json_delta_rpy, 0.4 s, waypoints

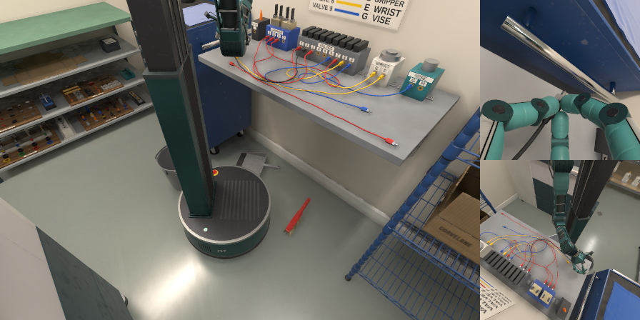R 12 487 959, -21 77 -61, 75 52 40, 4, tips 0 -10 149, 8 5 152, -10 6 150. Base. Camera 162 -794 1391, -5 69 -72, 100 4 -3

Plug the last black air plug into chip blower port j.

{"arm": {"position": {"x": 49.2, "y": 40.7, "z": 13.3}, "rotation": {"roll": 0.0, "pitch": 0.2, "yaw": -29.8}, "grip": 0.08, "thumb": {"thumb_x": 0.0, "thumb_y": 20.8, "thumb_z": -13.9}, "index": {"index_x": -0.4, "index_y": 0.1, "index_z": -0.2}, "middle": {"middle_x": 30.0, "middle_y": -17.4, "middle_z": -26.0}}, "base": {"forward": -0.2, "left": 0.0, "turn_left": 0.0}}
